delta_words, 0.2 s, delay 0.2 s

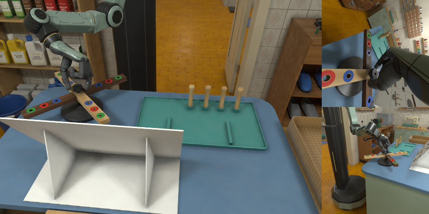R -310 517 803, 1 88 -48, 100 0 2, 28, tips 20 23 149, 19 88 150, 8 52 89, -13 49 79. Camera 1480, 0 61 79, 100 0 0

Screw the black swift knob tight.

R down 1 near 1 tipaway 1 cw 1 close 12t500507500i500493500m500500499r500500499
